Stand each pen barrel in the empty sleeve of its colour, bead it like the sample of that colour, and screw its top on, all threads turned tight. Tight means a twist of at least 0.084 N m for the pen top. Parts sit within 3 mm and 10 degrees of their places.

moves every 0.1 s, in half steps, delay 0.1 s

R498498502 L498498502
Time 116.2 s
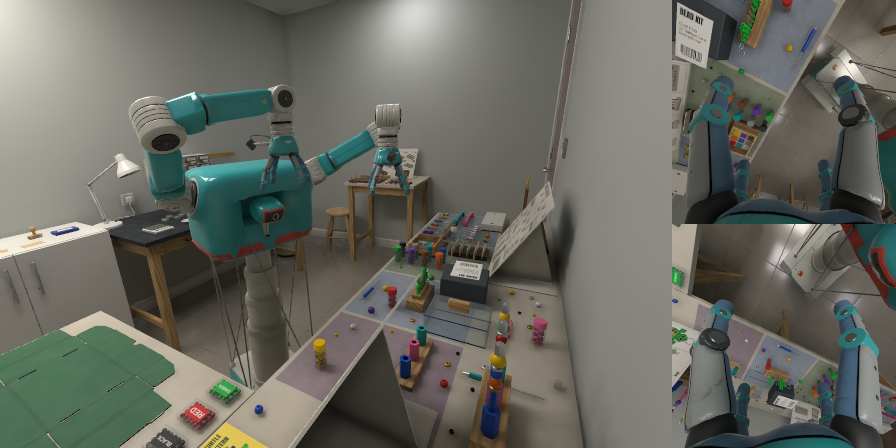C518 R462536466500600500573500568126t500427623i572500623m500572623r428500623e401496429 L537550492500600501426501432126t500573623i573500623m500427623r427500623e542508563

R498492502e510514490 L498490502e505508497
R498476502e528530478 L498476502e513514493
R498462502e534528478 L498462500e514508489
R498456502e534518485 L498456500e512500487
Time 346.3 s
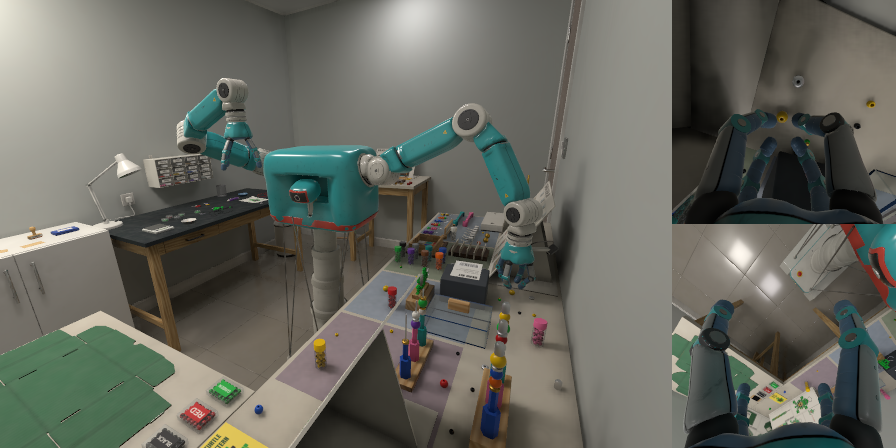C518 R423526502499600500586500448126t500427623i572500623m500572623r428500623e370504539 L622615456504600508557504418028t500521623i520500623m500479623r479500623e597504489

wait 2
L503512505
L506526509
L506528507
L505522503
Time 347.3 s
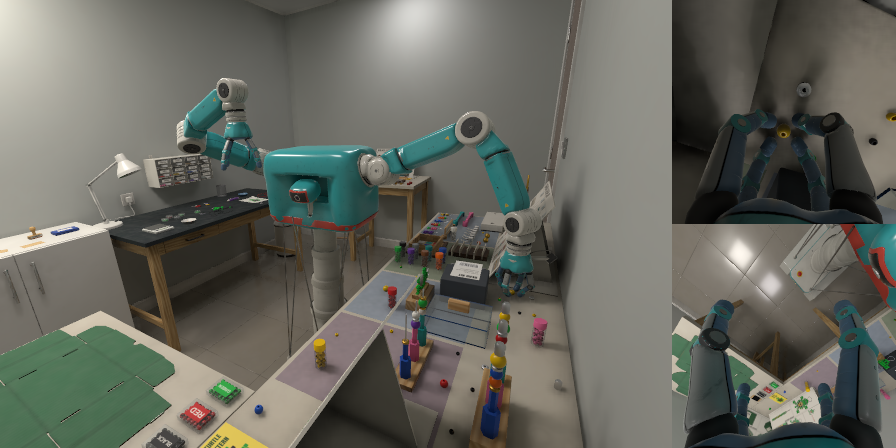C518 R423526502499600500586500448126t500427623i572500623m500572623r428500623e370504539 L623622457504600508557504418028t500521623i520500623m500479623r479500623e599509487

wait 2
Lt500497500i496500500m500504500r504500500
Lt500496500m500505500r505500500
Lt500496500i495500500m500505500r505500500
Lt500496500i495500500m500505500r505500500
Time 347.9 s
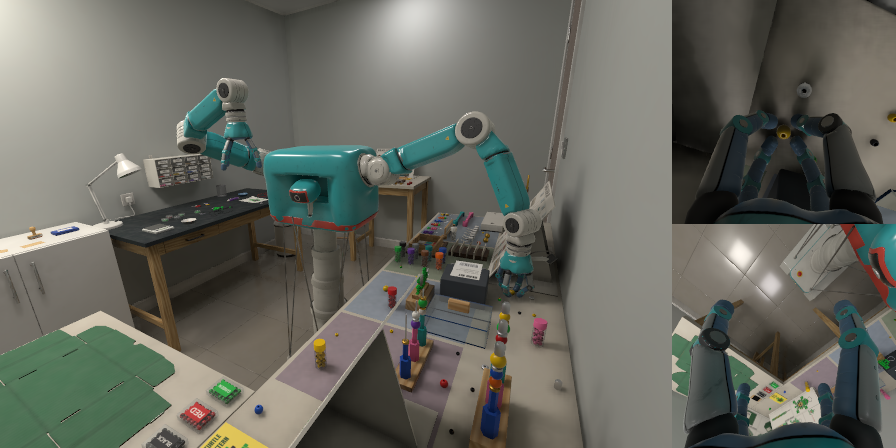C518 R423526502499600500586500448126t500427623i572500623m500572623r428500623e370504539 L623622457504600508557504418023t500519623i518500623m500482623r482500623e599509487

Lt500496500i495500500m500505500r505500500
Lt500496500i495500500m500505500r505500500
Lt500496500i495500500m500506500r505500500
Lt500496500i500500499m500501499r500500499
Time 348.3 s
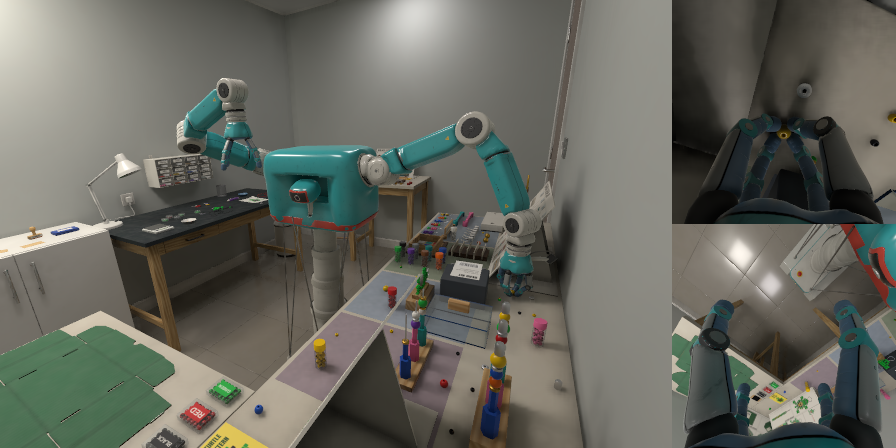C518 R423526502499600500586500448126t500427623i572500623m500572623r428500623e370504539 L623622457504600508557504418014t500514623i513500624m500487624r487500624e599509487

Lt500498499i494500497m500506497r506500497
Lt500495497i489500494m500511494r511500494
Lt500494496i488500494m500512494r512500494
Lr511500495
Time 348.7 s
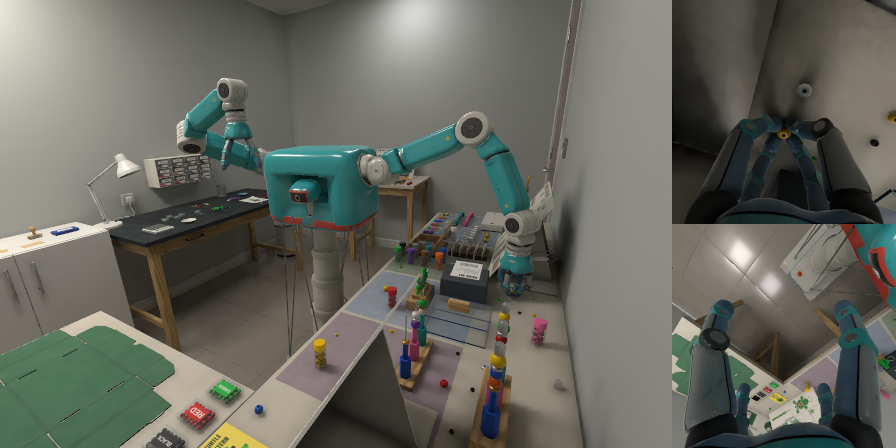C518 R423526502499600500586500448126t500427623i572500623m500572623r428500623e370504539 L623622457504600508557504418012t500513623i512500623m500488623r488500623e599509487

hold
Lr510500495
hold
hold
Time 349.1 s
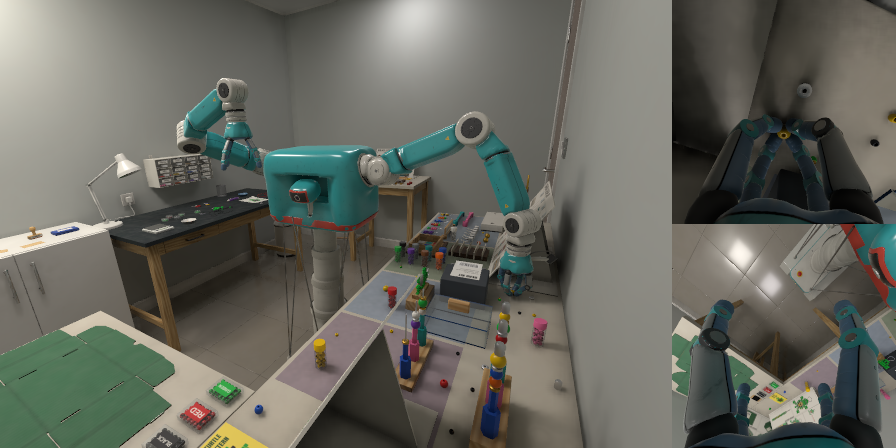C518 R423526502499600500586500448126t500427623i572500623m500572623r428500623e370504539 L623622457504600508557504418011t500512622i512500623m500488623r488500623e599509487

hold
L500500500
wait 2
L500490500
L500478500
L500462500
L498450498500502500500
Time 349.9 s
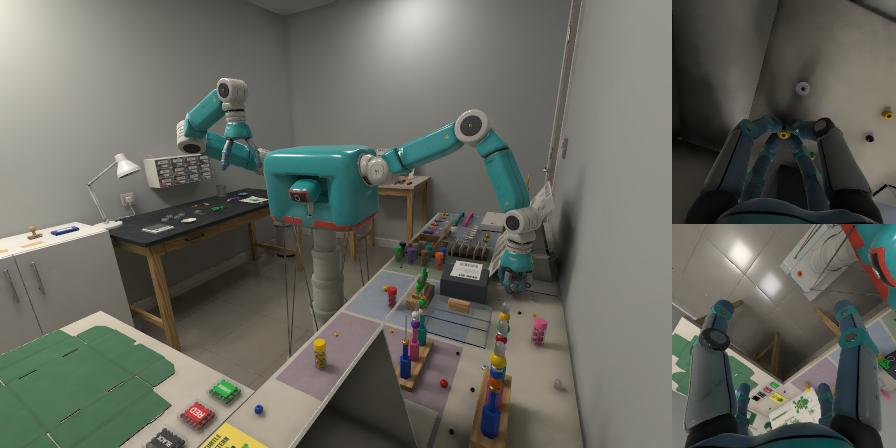C518 R423526502499600500586500448126t500427623i572500623m500572623r428500623e370504539 L623619457504600508557504418011t500512622i512500623m500488623r488500623e598507487

L481438488500516500500
L460426476500530500500
L443424465500542500500
L434430457500550500500
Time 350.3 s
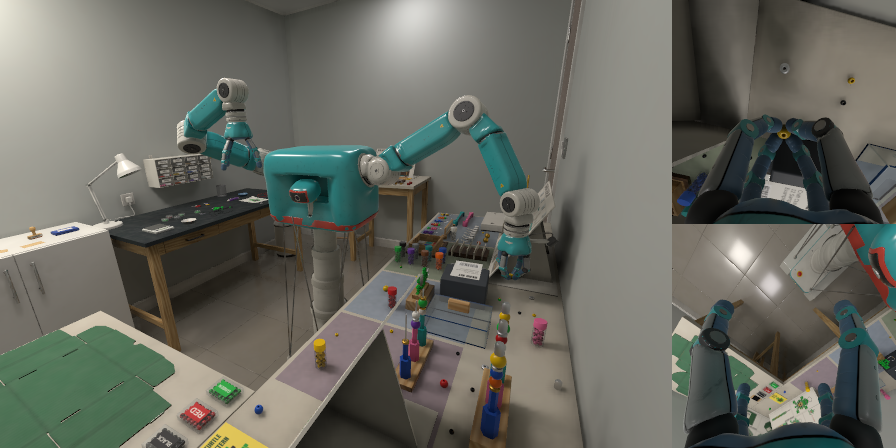C518 R423526502499600500586500448126t500427623i572500623m500572623r428500623e370504539 L617605453505600507543504410011t500512622i512500623m500488623r488500623e595498491

L426440452500552500500e491478514
L422448449500552500500
L419454446500552500500
L417460446500552500500
